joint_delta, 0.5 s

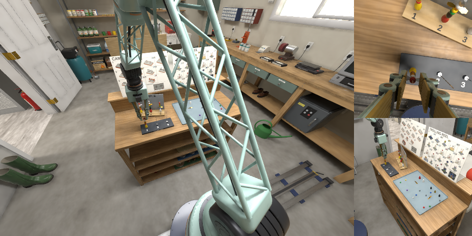R joints -16 35 109 0 36 16, 724 197 990, 0 0 -100, 0 -100 0, 28. Torso joints 150. Camera 57 182 1583, 67 -25 -70, -34 -94 0

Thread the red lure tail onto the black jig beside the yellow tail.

R509478484500538491506
